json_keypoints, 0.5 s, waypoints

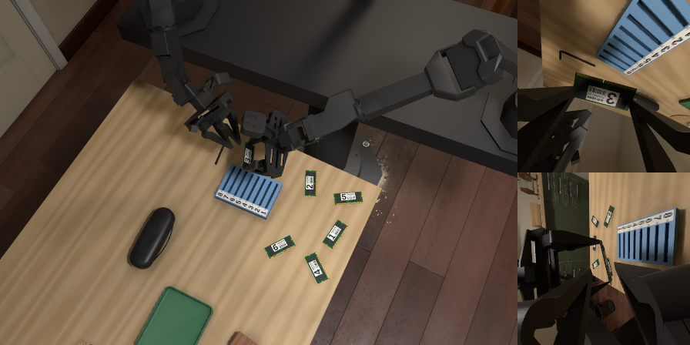R 397 -145 152, 25 79 -56, 22 -61 -76, 28. L 407 -102 132, 20 -64 -74, 95 30 -1, 64. Camera 852 153 1162, -37 -19 -91, -40 92 -3
{"right": {"points": [366.9, -239.4, 219.0, 392.1, -130.0, 170.4, 402.5, -159.2, 133.7]}, "left": {"points": [383.5, -24.9, 221.3, 447.4, -89.4, 132.2, 367.3, -114.7, 132.7]}}

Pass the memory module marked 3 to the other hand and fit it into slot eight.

{"right": {"points": [369.2, -208.9, 195.2, 395.9, -102.7, 142.5, 404.7, -125.9, 113.8]}, "left": {"points": [383.6, -24.9, 221.2, 446.2, -89.7, 132.1, 368.6, -114.3, 132.6]}}
